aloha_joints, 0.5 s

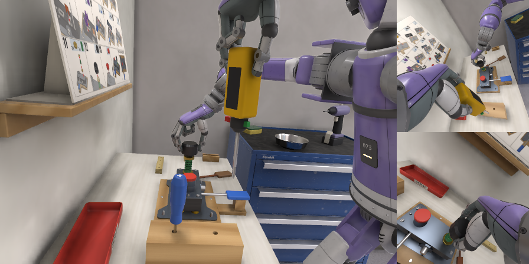R joints 114 67 -105 131 44 -67 78, 457 -213 158, 0 1 -100, 100 -3 0, 44, tips 14 17 124, 24 75 125, 6 76 125, -10 42 56. L joints 121 52 -62 112 107 -83 1, 425 115 408, -1 2 -100, -44 90 2, 35, tips 15 -20 124, 24 -71 126, 6 -70 126, -10 -43 56. Torso joints 453. Base. Camera 552 501 403, -16 -95 -26, -99 14 9
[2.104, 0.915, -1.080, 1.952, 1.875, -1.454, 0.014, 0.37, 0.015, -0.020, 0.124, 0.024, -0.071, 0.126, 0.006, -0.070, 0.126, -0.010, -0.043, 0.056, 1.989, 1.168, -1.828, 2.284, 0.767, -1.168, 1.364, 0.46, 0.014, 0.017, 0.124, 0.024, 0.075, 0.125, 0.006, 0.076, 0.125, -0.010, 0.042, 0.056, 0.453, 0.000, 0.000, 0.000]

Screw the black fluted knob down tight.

[2.102, 0.917, -1.080, 1.953, 1.876, -1.454, 0.014, 0.21, 0.021, -0.065, 0.106, 0.021, -0.046, 0.117, 0.006, -0.050, 0.118, -0.010, -0.044, 0.056, 1.938, 0.792, -1.752, 2.098, 1.007, -1.889, 2.390, 0.30, 0.017, 0.033, 0.121, 0.023, 0.067, 0.124, 0.006, 0.067, 0.123, -0.010, 0.042, 0.056, 0.454, 0.000, 0.000, 0.000]
